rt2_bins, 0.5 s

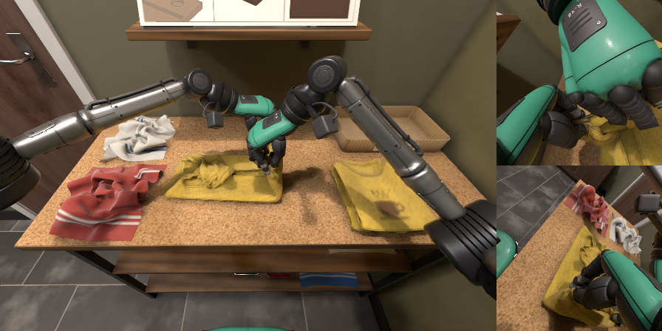R 467 -45 910, -2 -13 -99, 7 99 -13, 0, tips 15 40 125, 22 48 125, 5 50 126, -13 47 121, -28 49 109. L 578 -54 909, 8 -32 -94, -21 92 -33, 0, tips 16 -37 123, 22 -51 126, 3 -45 125, -13 -47 122, -28 -49 110. Base. Head 0 38. Camera 159 0 1255, 67 0 -74, 0 -100 0

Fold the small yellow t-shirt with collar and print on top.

0 134 178 128 115 130 128 253 128 128 128 128 128 128 128 128 128 128 128 128 128 128 128 132 178 128 112 125 129 254 128 128 128 128 128 128 128 128 128 128 128 128 128 128 128 128 128 128 128 128
